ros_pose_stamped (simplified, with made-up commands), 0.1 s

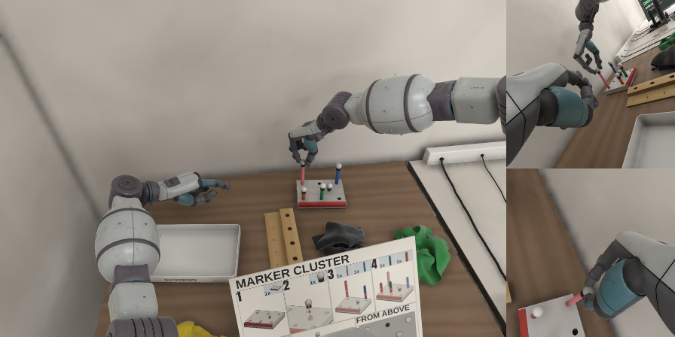R 898 -95 137, -3 -2 -100, 85 53 -4, 2, tips 20 42 153, 27 74 155, 9 56 79. L 822 250 120, 16 -47 -87, -27 83 -49, 0, tips 44 -96 117, 40 -136 150, 8 -50 80. Base. Camera 28 240 931, 73 -14 -66, -24 -97 -6
right_pose: {position: {x: 0.8977, y: -0.0950, z: 0.1369}, orientation: {x: -0.486, y: -0.874, z: 0.018, w: 0.008}}
right_gripper: {position: 0.0021}
right_thumb: {thumb_x: 0.0200, thumb_y: 0.0423, thumb_z: 0.1526}
right_index: {index_x: 0.0268, index_y: 0.0738, index_z: 0.1547}
right_middle: {middle_x: 0.0090, middle_y: 0.0557, middle_z: 0.0785}
left_pose: {position: {x: 0.8225, y: 0.2497, z: 0.1202}, orientation: {x: -0.154, y: 0.955, z: -0.252, w: 0.042}}
left_gripper: {position: 0.0000}
left_thumb: {thumb_x: 0.0441, thumb_y: -0.0955, thumb_z: 0.1171}
left_index: {index_x: 0.0398, index_y: -0.1364, index_z: 0.1495}
left_middle: {middle_x: 0.0077, middle_y: -0.0500, middle_z: 0.0801}
base: {forward: 0.0000, left: 0.0000, turn_left: 0.000}

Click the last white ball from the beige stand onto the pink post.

right_pose: {position: {x: 0.8970, y: -0.0962, z: 0.1269}, orientation: {x: -0.486, y: -0.874, z: 0.020, w: 0.009}}
right_gripper: {position: 0.0000}
right_thumb: {thumb_x: 0.0256, thumb_y: 0.0707, thumb_z: 0.1418}
right_index: {index_x: 0.0290, index_y: 0.0457, index_z: 0.1427}
right_middle: {middle_x: 0.0089, middle_y: 0.0557, middle_z: 0.0784}
left_pose: {position: {x: 0.8236, y: 0.2496, z: 0.1203}, orientation: {x: -0.154, y: 0.955, z: -0.252, w: 0.042}}
left_thumb: {thumb_x: 0.0440, thumb_y: -0.0954, thumb_z: 0.1171}
left_index: {index_x: 0.0397, index_y: -0.1362, index_z: 0.1496}
left_middle: {middle_x: 0.0077, middle_y: -0.0500, middle_z: 0.0800}
